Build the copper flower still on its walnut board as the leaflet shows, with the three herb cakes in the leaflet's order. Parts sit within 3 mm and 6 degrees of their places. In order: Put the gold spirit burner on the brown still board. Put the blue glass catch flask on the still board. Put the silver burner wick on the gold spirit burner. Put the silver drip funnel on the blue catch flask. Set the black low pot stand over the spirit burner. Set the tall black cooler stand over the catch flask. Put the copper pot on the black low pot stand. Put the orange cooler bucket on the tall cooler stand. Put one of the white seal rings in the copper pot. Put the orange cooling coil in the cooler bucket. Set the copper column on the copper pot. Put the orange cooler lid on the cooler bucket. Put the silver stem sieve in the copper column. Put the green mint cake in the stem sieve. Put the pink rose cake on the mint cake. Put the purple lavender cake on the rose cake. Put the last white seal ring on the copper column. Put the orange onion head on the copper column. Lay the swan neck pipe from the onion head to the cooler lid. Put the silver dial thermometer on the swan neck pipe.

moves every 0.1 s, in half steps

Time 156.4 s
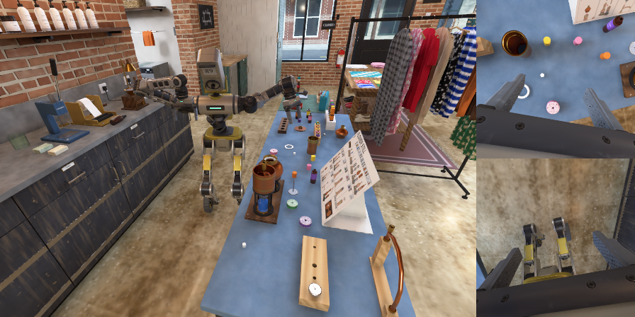C531 R421619565500600500401500511110e356578595 L580628563524594478433500426091e583592642

L586556544500492500500e485524564
L584556543498492499500e485526557
L579556539499492497500
L570552536501492498500
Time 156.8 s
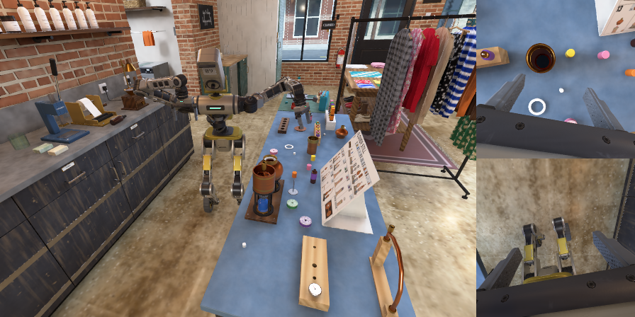C531 R421619565500600500401500511110e356577595 L598641572526594479438500422091e579596654

L555544529501494498500
L536534518
L521522511499498497500
L508512505
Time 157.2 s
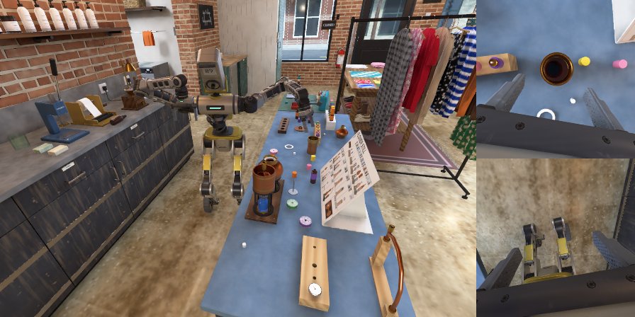C531 R421619565500600500401500511110e356577595 L605647576527594479439500420091e577597658

hold
hold
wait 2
L503508495
L508520491499500502500
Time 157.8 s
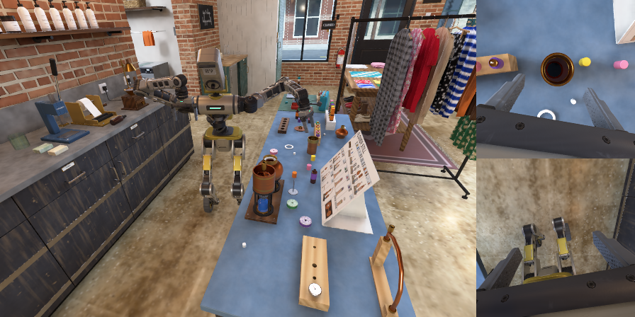C531 R421619565500600500401500511110e356577595 L606648575528594479440500420091e578597658

L513532487
L514540485
L515542488
L512540489
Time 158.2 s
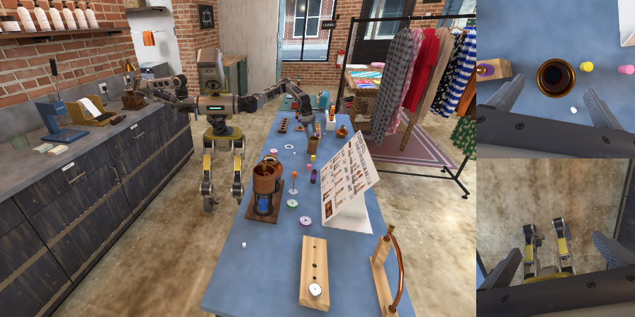C531 R421619565500600500401500511110e356577595 L609656573527594479440500420091e580599655

L511538490e509512489
L510534492e508512491
L508524495e505508492
L504516498
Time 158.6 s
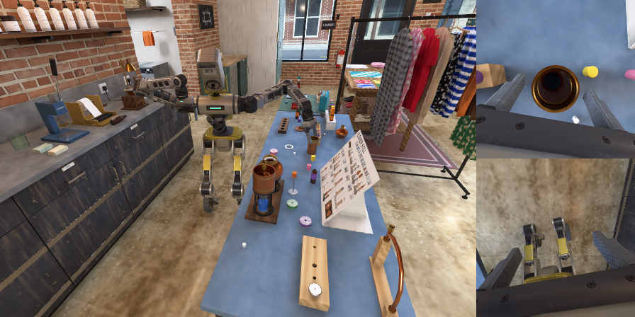C531 R421619565500600500401500511110e356578595 L611664571527594479440499420091e582601652

L501508498
hold
hold
L500500500500500500460
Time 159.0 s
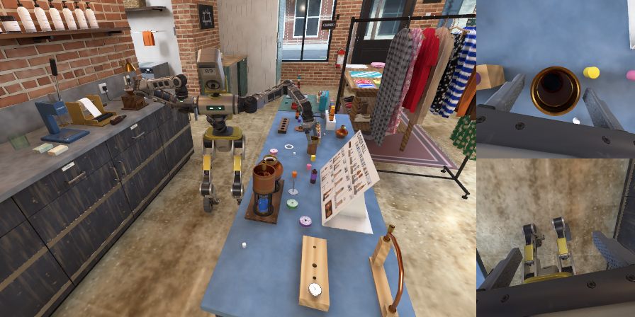C531 R421619565500600500401500511110e356578595 L611665571527594479439500420091e582601652

L500500500500500500460
L500500500500500500460
L500500500500500500460
L500500500500500500490
L500500500500500500490
L500500500500500500490
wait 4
L500486500
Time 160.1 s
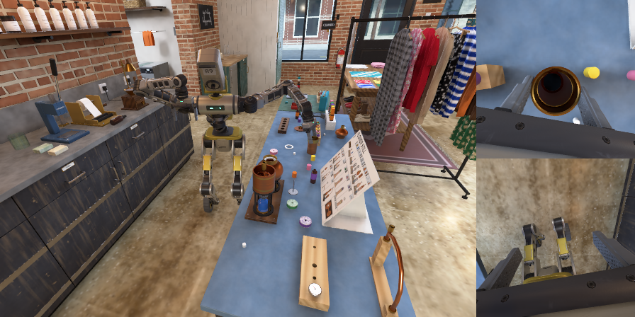C531 R421619565500600500401500511110e356578595 L611665571527594479440500420067e582601652

L500468500
L497448498
L490432493500504500500
L474422481500512500500
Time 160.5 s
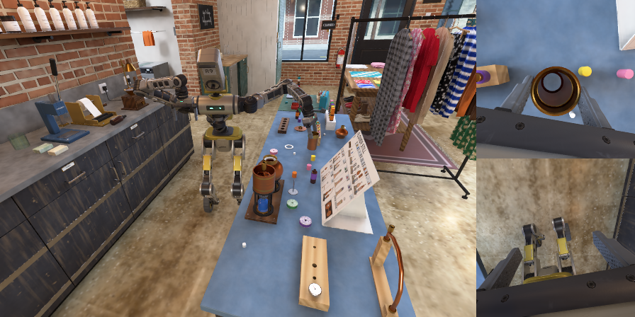C531 R421619565500600500401500511110e356578595 L610654570527594479439500421067e581599652

L460416469500520500500e509500482
L453414462500524500500e514504471
L451414461500522500500
L450416463500522500500
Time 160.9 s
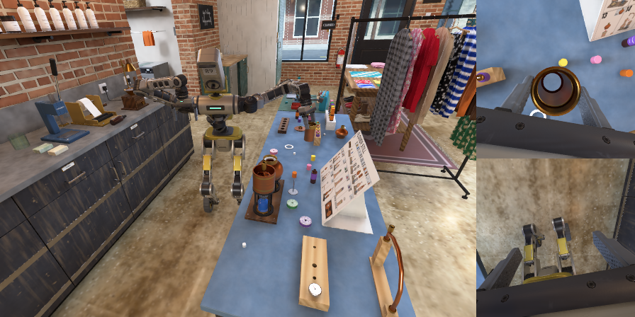C531 R421619565500600500401500511110e356578595 L600635563523594475427500432067e584599647

L452418467500522500500
L459430471500520500500
L469444475497516501500
L478460483497510501500
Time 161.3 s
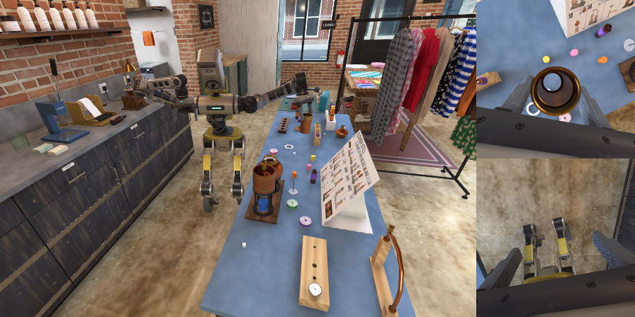C531 R421619565500600500401500511110e356577595 L591620556519594472417500444067e586598637

L486474489500506500500
L493488493500504500500e499490490
L498496499e499496502
Le499498502
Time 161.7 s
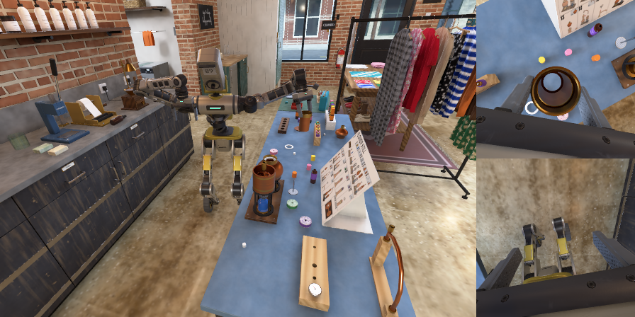C531 R421619565500600500401500511110e356577595 L589616555518594471416500446067e587597634

hold
hold
B501500499
B509500489
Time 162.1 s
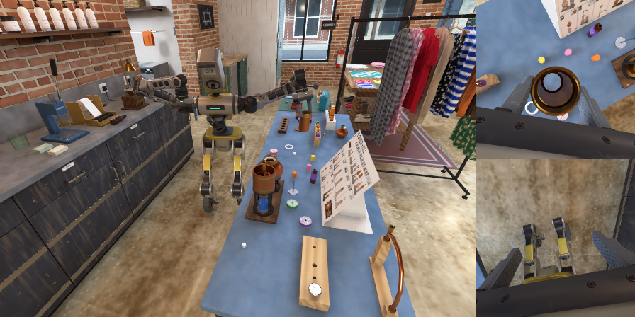C531 R420619565500600500401500511110e356577595 L589616554518594471415499447067e587597634

B524499473
R498502496 L497500493 B538499458
B543498453
B538499458
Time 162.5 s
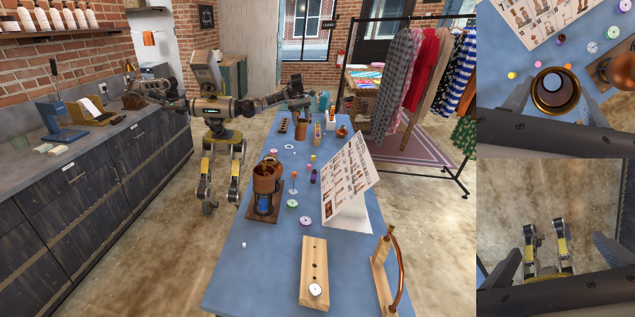C531 R408619554500600500403500524110e350577593 L574617522514594469409500458067e583597606

B524499473
hold
L503498507
hold
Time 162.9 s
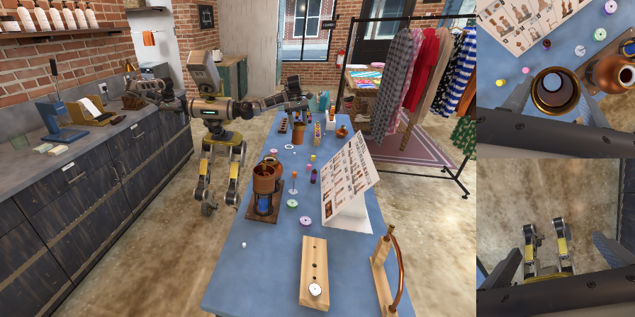C531 R405619553500600500404500527110e346578592 L570616516513594468408499460067e580597594

hold
hold
hold
L487494494500502500500e496488495
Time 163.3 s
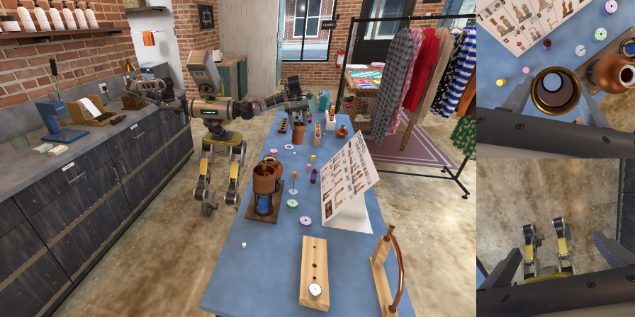C531 R405619553500600500404500526110e347577592 L570616516513594469408500461067e580597595

L470490483500506500500e493476486
L452486471500512500500e491472470
L437482461500516500500e484460461
L424478451498518499500e478452453
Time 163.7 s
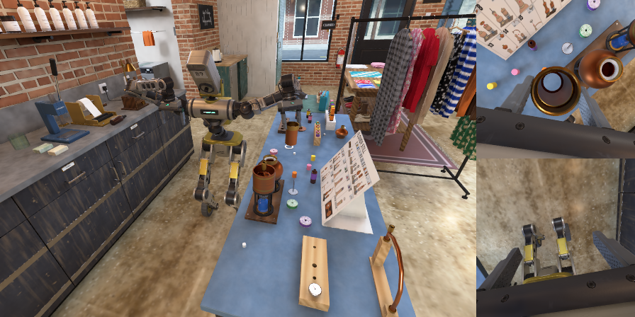C531 R405619552500600500404500526110e347577592 L558613508511594468405500470067e578590589

L413476446498520499500e471448445
L407480445499520502500e463444447
L409486446499520502500
L420494451497520501500
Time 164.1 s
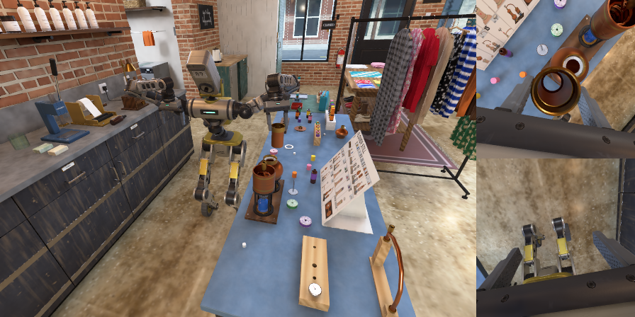C531 R405619552500600500404500527110e347577592 L539610496506594467401501484067e570578577

L435504460497516501500
L459514476499510502500
L482516488
L495510497
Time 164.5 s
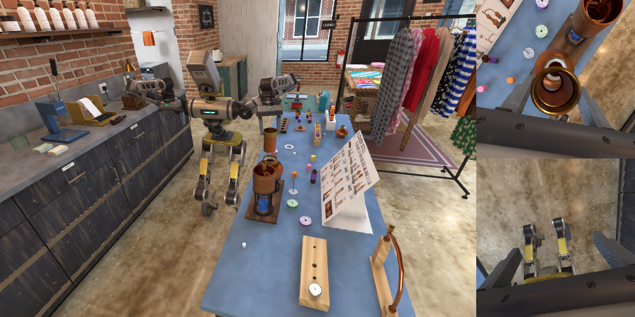C531 R405619552500600500404500526110e347577592 L531613491503594466400500491067e565574571

hold
hold
L500498500
L501498498
L499498490
